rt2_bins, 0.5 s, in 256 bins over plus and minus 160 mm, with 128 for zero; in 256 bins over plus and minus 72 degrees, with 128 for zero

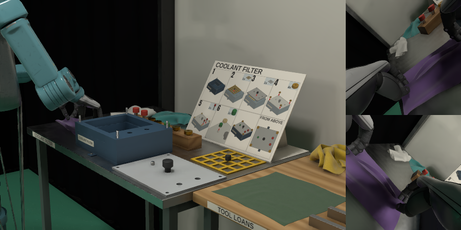R 401 -81 25, 0 0 -100, 100 -1 0, 8, tips 15 35 124, 21 59 125, 5 59 125. L 412 113 25, 0 0 -100, -100 1 0, 2, tips 16 -41 122, 21 -58 124, 4 -58 124. Base. Camera -447 -1663 511, 60 76 -24, 79 -62 0

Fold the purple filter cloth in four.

0 128 128 128 128 128 128 211 128 127 128 128 130 128 128 130 128 128 128 128 128 128 128 214 128 137 130 128 122 130 128 124 129 128 128 128
